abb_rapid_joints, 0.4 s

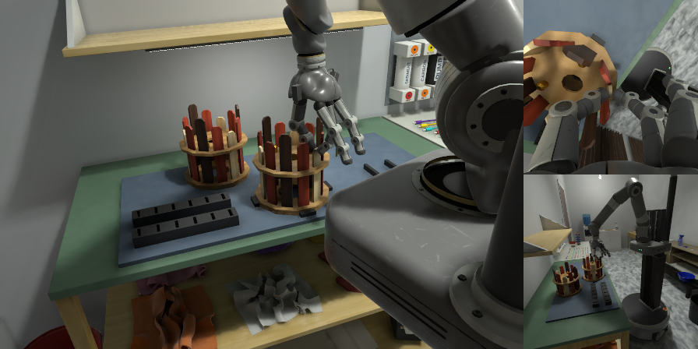R joints -36 35 -59 121 21 58 106, 477 -104 175, -8 -2 -100, -97 -25 8, 6, tips 0 -16 175, 30 95 176, 0 13 178, -30 98 176. Torso joints 784. Base. Camera -137 426 521, 76 -46 -46, -55 -84 -6
MoveAbsJ [-36.4,35.0,-58.7,120.8,20.5,58.1,105.9], vmax, fine, tool0;
g_MoveTo 6.1;
Set_thumb [0.0,-16.3,175.1];
Set_index [30.3,95.3,175.9];
Set_middle [0.0,13.1,177.6];
Set_ring [-30.3,97.9,175.5];
Set_torso [784.4];
Set_base [0.0,0.0,0.0];

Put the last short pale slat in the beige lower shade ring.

MoveAbsJ [-41.0,27.5,-65.5,117.1,11.0,66.8,107.7], vmax, fine, tool0;
g_MoveTo 67.9;
Set_thumb [0.0,-50.7,175.3];
Set_index [30.3,117.9,162.3];
Set_middle [0.0,47.2,177.6];
Set_ring [-30.3,118.5,161.8];
